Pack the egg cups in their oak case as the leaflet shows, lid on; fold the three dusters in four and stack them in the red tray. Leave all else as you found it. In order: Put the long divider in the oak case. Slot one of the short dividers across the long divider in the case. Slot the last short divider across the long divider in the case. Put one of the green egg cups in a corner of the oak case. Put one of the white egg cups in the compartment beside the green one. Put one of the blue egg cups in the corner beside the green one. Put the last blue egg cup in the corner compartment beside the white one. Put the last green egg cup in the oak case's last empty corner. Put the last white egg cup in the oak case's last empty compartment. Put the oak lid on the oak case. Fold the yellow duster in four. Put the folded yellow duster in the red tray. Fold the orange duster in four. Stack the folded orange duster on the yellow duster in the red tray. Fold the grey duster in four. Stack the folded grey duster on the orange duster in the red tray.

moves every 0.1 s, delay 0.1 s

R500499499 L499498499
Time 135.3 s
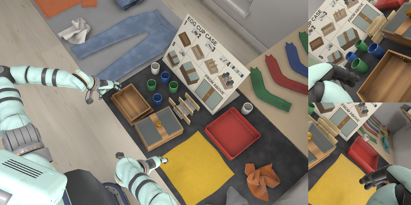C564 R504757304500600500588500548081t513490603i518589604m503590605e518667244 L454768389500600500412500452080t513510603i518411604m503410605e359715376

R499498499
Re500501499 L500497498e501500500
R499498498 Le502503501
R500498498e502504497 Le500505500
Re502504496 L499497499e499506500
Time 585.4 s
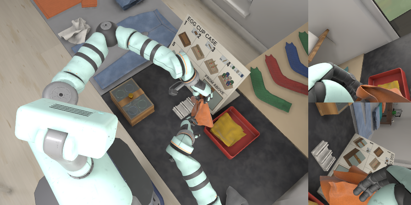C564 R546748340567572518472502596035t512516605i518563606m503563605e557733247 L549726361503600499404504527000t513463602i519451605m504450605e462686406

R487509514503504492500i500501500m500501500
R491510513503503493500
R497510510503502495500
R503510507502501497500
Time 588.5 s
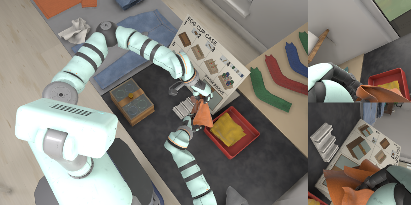C564 R553763350577562517479500598011t513528604i518550605m504554605e553737253 L549726361504600499404504527000t513463602i519451605m504450605e462686406

Ri500500501
Rt500499500m499500500
Rt500505498i500495499m500498499
Rt500503500i500498500m500497500
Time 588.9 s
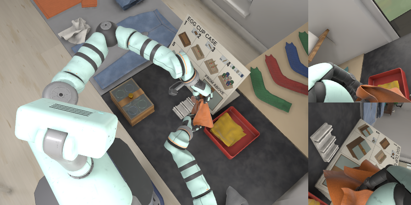C564 R553763350577562517479500598007t513530605i518548605m504551606e553737253 L549726361504600499404504527000t513463602i519451605m504450605e462686406

Rt500503500i500496500m500495500
Rt500502501i500496500m500495500
Rt500504500i500495500m500495500
Ri500495499m500495500
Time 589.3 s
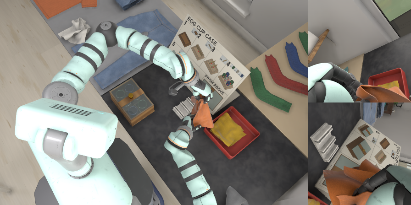C564 R553763350577562517479500598001t513532604i518545606m503547605e553737253 L549726361504600499404504527000t513463602i519451605m504450605e462686406

Rt500506500i500494499m500495500
Rt500507499m500494499
Rt500507498m500497499
Rt501515495i498491497m500495498
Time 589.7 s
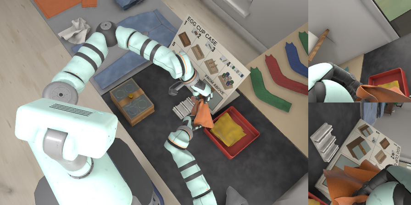C564 R553763350577562517479500598000t512532606i519542606m503542606e553737253 L549726361504600499404504527000t513463602i519451605m504450605e462686406

Rt502522491i498487494m501493496
Rt503524491i498486494m501492496
hold
hold
hold
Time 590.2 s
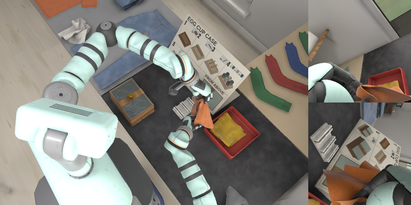C564 R553763350577562517479500598000t511534606i516542605m503542606e553737253 L549726361504600499404504527000t513463602i519451605m504450605e462686406

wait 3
R502497497499499501500 L500499499
R504495494498498503500 L500500498500501500500
R506494491498496504500 L501500497500502500500
R509494489497495505500 L501500497
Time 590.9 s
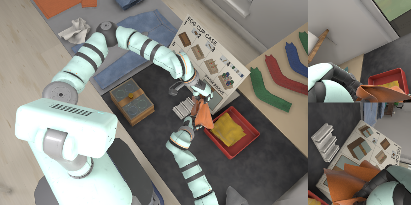C564 R554763349575564517477501597000t511534606i517542605m503542606e555736252 L550726361503600499404504528000t513463602i519451605m504450605e463686406

R510493489497495506500 L501501497500502500500
R510493489496495507500 L501501497
R509493489496495506500 L501501498500502500500
R509493489497495506500 L501501498
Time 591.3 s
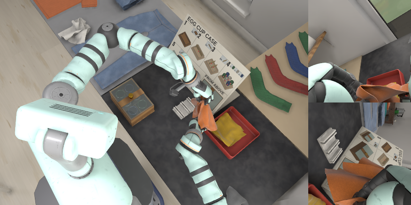C564 R558761345568571519469503595000t511534606i517541605m503542606e561729246 L550727360503600498405504530000t513463602i519451605m504450605e464687406

R509494489496495506500 L501501497501502500500
R509493490496495506500 L502500497501502500500
R509493490496495507500 L502500497500502499500
R508492491496495507500 L501501497500502499500
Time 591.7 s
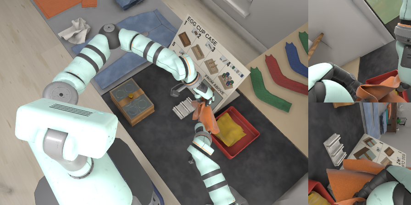C564 R562758340559578520461506592000t511534606i517541605m503542606e568718240 L552728359503600499406503534000t513463602i519451605m504450605e465688405

R508491491497495506500e510476493 L501501498500502500500
R508491491497495506500 L501501498500502500500
R508492491496495506500 L501501497500502500500
R508491492496495507500 L501501497500502500500
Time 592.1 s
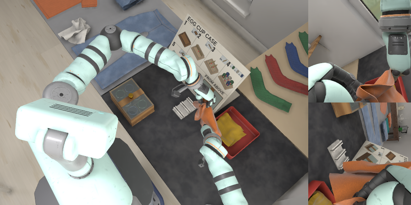C564 R566756337551584520454507589000t511534606i517541605m503542606e571710237 L553729359503600499407504536000t513463602i519451605m504450605e466689404

R508491492496495507500 L500500497500502500500
R507491492496495506500 L500500497500502500500
R506490493497495506500 L501501498500502500500
R507490493497495506500 L501501498500502500500
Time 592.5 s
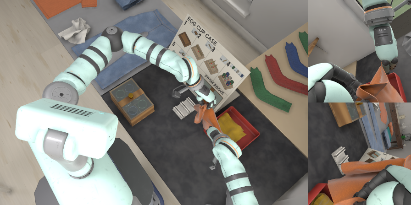C564 R569753333541589519447507584000t511534606i517540605m503542606e573702235 L553730357503600498408503539000t513463602i519451605m504450605e467690404

R507490494496495506500 L501501498500502500500
R506489494496495506500 L501501498500502499500
R506490494496496506500 L501501498500502499500
R506490495497496506500 L501501497500502500500
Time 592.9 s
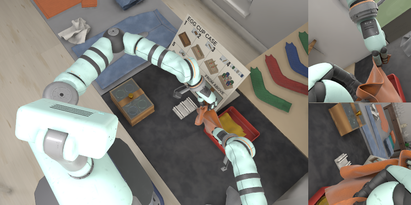C564 R572748330530594516439506579000t511534606i517540605m503542606e574696234 L555732357504600498410504543000t513463602i519451605m504450605e468692403

R505490495497495507500 L500501497
R505489495496495507500 L500500498500502500500
R505489496496495506500e502492508 L501500498
R504489497496495506500 L501501498500502500500
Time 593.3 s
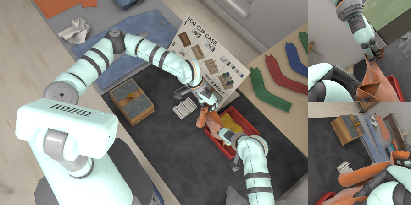C564 R575744328519597513433504574000t511534606i517540605m503542606e575693236 L555732356503600498411504545000t513463602i519451605m504450605e469692402

R504489497496495506500 L501501498501502500500
R504489497497495506500 L501501498500502500500
R504489497497495506500 L501501497500502500500
R504489498496495506500 L500501497500502500500
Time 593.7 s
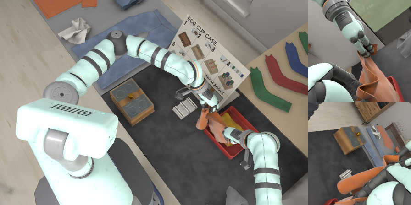C564 R577741327510599509428501569000t511534606i517540605m503542606e575692238 L556733355503600498412503547000t513463602i519451605m504450605e470693401

R503489498496495506500 L500500498500502499500
R502489499497495506500 L501500498500502499500
R502491499497496505500 L500500498
R501493499498497503500 L500500498500501500500
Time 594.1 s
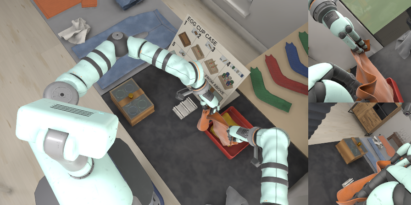C564 R579736326499600504422497563000t511534606i517540605m503542606e575690244 L557734354503600498414504550000t513463602i519451605m504450605e471694401

hold
hold
hold
hold
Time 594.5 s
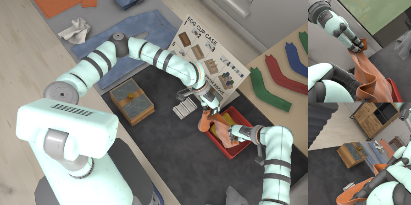C564 R579735326498600503421497561000t511534606i517540605m503542606e575690245 L558735354503600498414504551000t513463602i519451605m504450605e472694400

hold
L499499501
hold
hold
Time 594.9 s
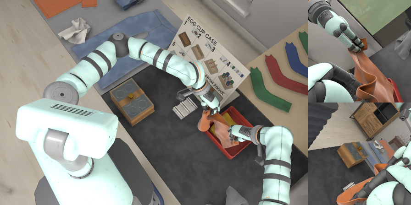C564 R579735326498600503421497561000t511534606i517540605m503542606e575690245 L558735354503600498414504551000t513463602i519451605m504450605e471694400

hold
hold
hold
hold
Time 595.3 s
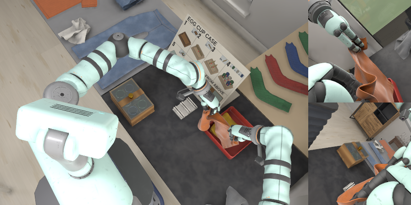C564 R579735326498600503421497561000t511534606i517540605m503542606e575690245 L558735354503600498414504551000t513463602i519451605m504450605e471694400

hold
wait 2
R498499499 L498499499500506500500
L497499499500512500500
R498499499 L497499500500513500500
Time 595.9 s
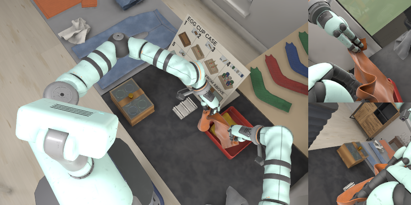C564 R579735326498600502421497561000t511534606i517540605m503542606e575690244 L557735354503600498417504556000t513463602i519451605m504450605e472695400

R498499499 L497499500500513500500
R498499498 L497499499500513500500
R497498498 L497499499500513500500
R497498498 L497499500501513500500
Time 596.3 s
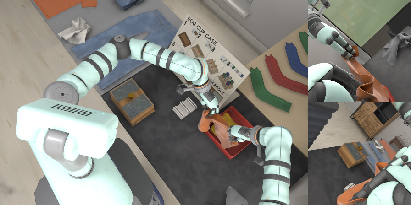C564 R578735325498600502421497561000t511534606i517540605m503542606e575690244 L557735354503600497429504570000t513463603i518451605m504450605e473696399

L496499500501513500500
R498499499 L496499500500513500500
R498499498 L497500500500513500500i499510496
R498499498 L497500500500514500500
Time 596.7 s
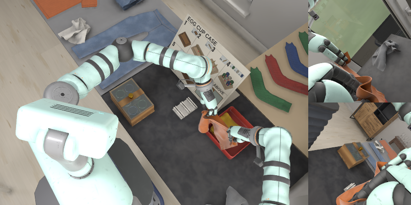C564 R578735325498600503421497561000t511534606i517540605m503542606e575690243 L556735354502600497444504583000t514463603i518451605m504450605e475698397

R498499498 L496499500500514500500
R498499498 L496499500501513500500
R498498498 L496499500501513500500
R498498498 L496499500500513500500
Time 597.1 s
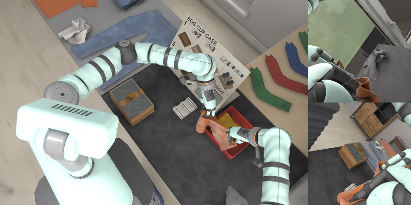C564 R577736324498600502421497561000t510534606i517540605m503542607e575690243 L555735353502600497462504593000t514463602i518450605m504450605e478699395

L496499500500513500500i499511496
R499499498 L496500500501513501500
R498499498 L496500501501513501500
L497499501501514500500
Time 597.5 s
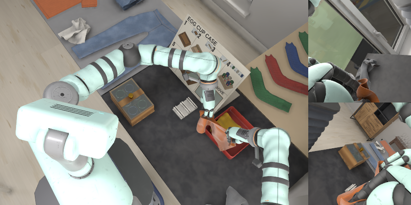C564 R577736324498600502421497561000t510534606i517540605m503543607e575690242 L554736353501600496481504598000t514463602i518449605m504450604e481698392

R499498497499501501500 L496499501501514500500
R499498497 L495500500501513500500
R499498498500500500500 L496500501501513500500
R499498498 L496499501501513500500
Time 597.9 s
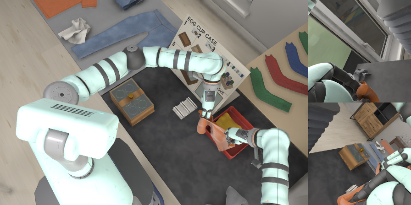C564 R576736324497600501421497561000t510534605i517540605m503544607e575690242 L554736353501600496504504600000t514463602i517449605m504451604e486697388

Rt505522491 L496499501501512501500
L497500501501508501500
hold
hold
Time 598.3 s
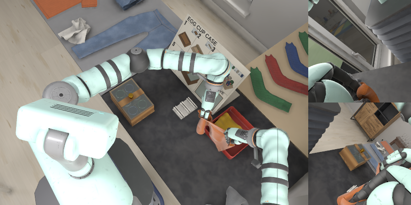C564 R576736323497600501421497561000t509535605i517540605m503544607e575690242 L553736353500600496518504598000t514463602i517449605m504451604e489696385

hold
hold
hold
hold
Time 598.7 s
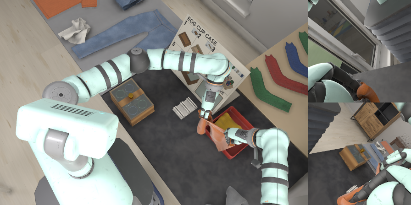C564 R576736323497600501421497561000t509535605i517540605m503544607e575690242 L553736353500600496518504598000t514463602i517449605m504451604e489696385

hold
hold
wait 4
R498496500 L496500501501499500500
R496494502 L496501500501496500500
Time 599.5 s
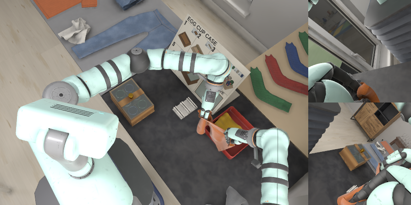C564 R575736323497600501421497561000t509535605i517540605m503544607e575690242 L553736353500600496518504598000t514463602i517449605m504451604e489696385

R496491502501502500500 L495501499501493500500
R496489501 L495501498500492500500
R496489500 L495501497500491501500
R495489500500501500500 L496501497500491501500
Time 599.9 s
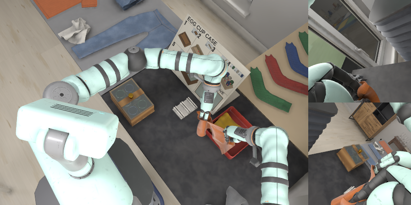C564 R574733324497600502421496562000t509535605i517540605m503544607e576689241 L552737352500600496508504600000t514463602i517450605m504451604e486698388

R495489500500502500500 L496501497501491500500
R496489501 L496501497501490500500
R496489501500501500500 L496501497500490500500
R495489501 L496501497500491500500
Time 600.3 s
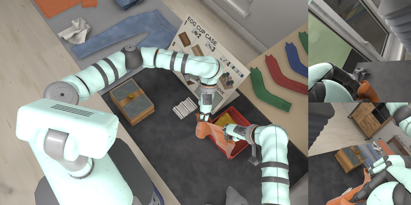C564 R572729325497600502422497563000t509535605i517540605m503543607e576687241 L551737351500600497494503600000t514463602i518450605m504451604e483699391

R495490500501501500500 L495501497500491500500
R495490500501502500500 L495501496500490500500
R494490501 L496501496500490500500
R494490502500501500500 L496502497500491500500e494499505
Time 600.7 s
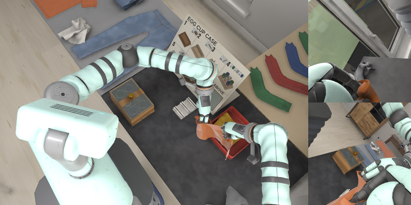C564 R570725325497600502424496564000t509535605i517540605m503543607e576684240 L550738349501600497479503598000t514463602i518450605m504451604e478701394

R494491502500501500500 L496502497500491501500e494499505
R494491502 L496501497500490501500
R494491502501502500500 L496502497501490500500
R494490502 L496502496501491500500
